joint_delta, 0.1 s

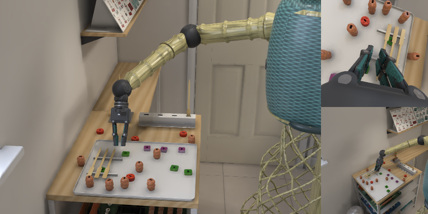R joints 78 14 78 76 104 50 -45, 783 197 96, -8 50 -86, 99 15 -1, 19. Torso joints 820. Base. Camera 213 1756 1049, 22 -88 -43, -97 -24 0

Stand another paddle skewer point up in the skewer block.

R456474549432543481420500
